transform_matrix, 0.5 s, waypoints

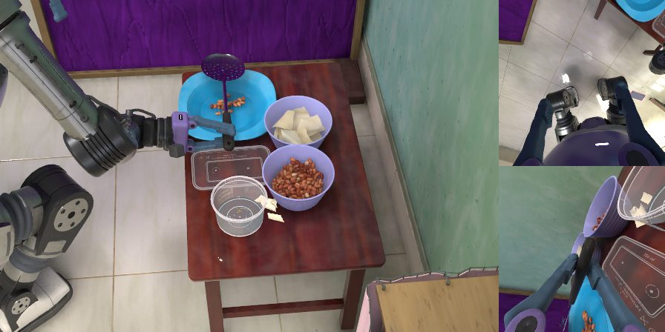R 413 -438 104, 70 -69 -17, -21 3 -98, 13. L 307 -27 314, 0 0 -100, 0 -100 0, 100. Camera -345 -1166 1271, 48 42 -77, 65 -76 -2
right matrix: -0.683 -0.207 0.700 0.413 -0.719 0.027 -0.694 -0.438 0.124 -0.978 -0.167 0.104; gripper: 0.013
left matrix: 1.000 0.001 0.000 0.307 0.001 -1.000 0.000 -0.027 0.000 0.000 -1.000 0.314; gripper: 0.100

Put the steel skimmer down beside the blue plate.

right matrix: -0.689 -0.123 0.714 0.426 -0.725 0.124 -0.678 -0.423 -0.005 -0.985 -0.175 0.043; gripper: 0.000
